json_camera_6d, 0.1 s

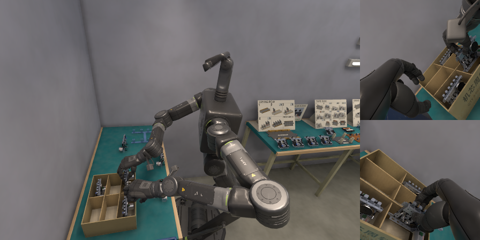R -281 294 933, -29 83 48, -94 -15 -32, 9, tips 16 35 125, 24 59 125, 7 59 125, -10 43 56, -22 42 51. L -186 323 754, -40 75 53, 88 48 -1, 42, tips 15 -19 125, 24 -75 125, 6 -75 125, -10 -40 66, -21 -39 59. Base. Camera 1686, 8 -86 -50
{"right": {"position": [-0.281, 0.294, 0.933], "rotation": [0.190, 0.542, -0.819, -0.937, -0.150, -0.316], "gripper": 0.009, "thumb": [0.016, 0.035, 0.125], "index": [0.024, 0.059, 0.125], "middle": [0.007, 0.059, 0.125], "ring": [-0.010, 0.043, 0.056], "little": [-0.022, 0.042, 0.051]}, "left": {"position": [-0.186, 0.323, 0.754], "rotation": [0.260, -0.464, 0.847, 0.879, 0.476, -0.010], "gripper": 0.042, "thumb": [0.015, -0.019, 0.125], "index": [0.024, -0.075, 0.125], "middle": [0.006, -0.075, 0.125], "ring": [-0.010, -0.040, 0.066], "little": [-0.021, -0.039, 0.059]}, "base": [0.000, 0.000, 0.000]}

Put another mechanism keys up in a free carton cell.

{"right": {"position": [-0.281, 0.312, 0.944], "rotation": [0.190, 0.546, -0.816, -0.939, -0.142, -0.313], "gripper": 0.000, "thumb": [0.019, 0.060, 0.115], "index": [0.022, 0.046, 0.121], "middle": [0.005, 0.048, 0.120], "ring": [-0.010, 0.043, 0.055], "little": [-0.021, 0.041, 0.052]}, "left": {"position": [-0.186, 0.323, 0.754], "rotation": [0.260, -0.464, 0.847, 0.880, 0.475, -0.010], "gripper": 0.042, "thumb": [0.015, -0.018, 0.124], "index": [0.024, -0.076, 0.125], "middle": [0.006, -0.075, 0.125], "ring": [-0.010, -0.040, 0.065], "little": [-0.021, -0.039, 0.059]}, "base": [0.000, 0.000, 0.000]}
